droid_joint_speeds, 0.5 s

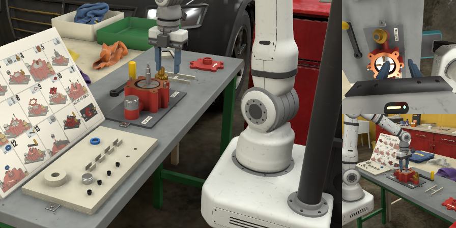R joints 23 1 123 0 55 67, 406 -145 110, 0 0 -100, -100 0 0, 50. Torso joints 441. Camera -95 989 558, 35 -83 -44, -92 -40 1

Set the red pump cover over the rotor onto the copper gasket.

[0.55, 0.35, -0.43, 0.00, 0.08, -0.55, 0.54, 0.000]
